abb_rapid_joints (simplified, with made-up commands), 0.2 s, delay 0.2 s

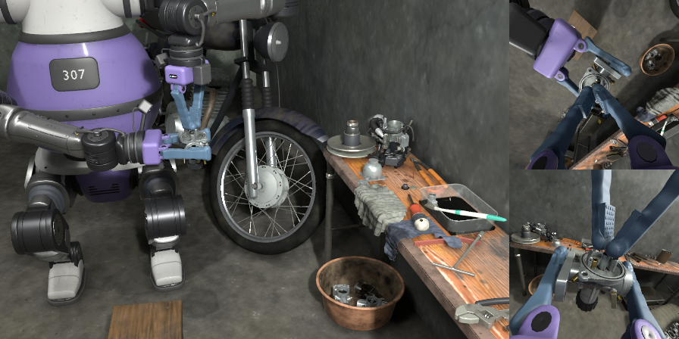R joints 48 -11 -67 50 -40 30 -102, 506 282 204, 10 99 0, 99 -10 0, 84. L joints 90 48 -90 98 89 -89 99, 509 260 253, 2 -1 -100, -75 66 -2, 0. Torso joints 6. Camera 1535 204 615, -89 16 -42, 19 98 -3
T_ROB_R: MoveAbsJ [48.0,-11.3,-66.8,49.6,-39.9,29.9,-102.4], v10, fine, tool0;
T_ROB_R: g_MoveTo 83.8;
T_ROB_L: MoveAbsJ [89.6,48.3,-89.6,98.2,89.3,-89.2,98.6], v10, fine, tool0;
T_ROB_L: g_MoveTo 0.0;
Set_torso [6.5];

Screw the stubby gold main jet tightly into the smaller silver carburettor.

T_ROB_R: MoveAbsJ [48.7,-10.9,-67.5,50.8,-40.1,29.1,-101.3], v40, fine, tool0;
T_ROB_R: g_MoveTo 74.3;
T_ROB_L: MoveAbsJ [89.3,48.4,-90.3,98.1,89.3,-88.3,43.1], v20, fine, tool0;
